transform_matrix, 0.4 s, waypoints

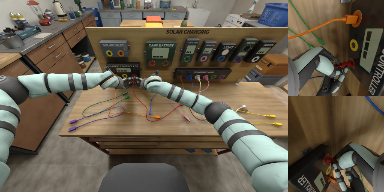R 637 61 94, 72 69 7, 11 0 -99, 0, tips 13 32 105, 13 50 106, 5 38 52. L 614 77 95, 70 -70 -13, 1 -18 98, 9, tips 13 -24 104, 13 -53 106, 5 -36 62. Base. Head 0 42. Camera 142 1 503, 64 0 -76, 0 -100 0
right matrix: 0.684 0.108 0.722 0.637 -0.726 -0.005 0.688 0.061 0.078 -0.994 0.075 0.094; gripper: 0.000; thumb: 0.013 0.032 0.105; index: 0.013 0.050 0.106; middle: 0.005 0.038 0.052
left matrix: 0.712 0.006 0.703 0.614 0.692 -0.178 -0.699 0.077 0.121 0.984 -0.131 0.095; gripper: 0.009; thumb: 0.013 -0.024 0.104; index: 0.013 -0.053 0.106; middle: 0.005 -0.036 0.062
base: 0.000 0.000 0.000
head: 0.001 0.741

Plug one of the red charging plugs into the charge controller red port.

right matrix: 0.683 0.110 0.722 0.638 -0.727 -0.004 0.687 0.061 0.078 -0.994 0.077 0.094; gripper: 0.001; thumb: 0.015 0.058 0.093; index: 0.019 0.023 0.092
left matrix: 0.711 0.006 0.703 0.618 0.692 -0.178 -0.699 0.067 0.121 0.984 -0.131 0.093; gripper: 0.001; thumb: 0.013 -0.027 0.104; index: 0.014 -0.045 0.106
base: 0.000 0.001 0.000
